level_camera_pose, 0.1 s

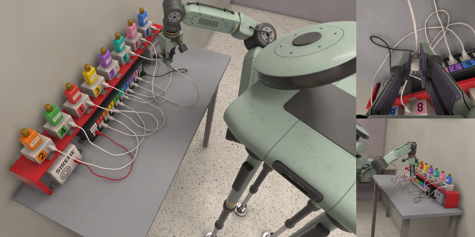R -42 707 837, -10 99 13, -76 1 -65, 13. Base. Camera 894, 0 80 60, 100 0 0
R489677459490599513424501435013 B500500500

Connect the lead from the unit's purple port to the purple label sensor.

R478677452487599511435500424000
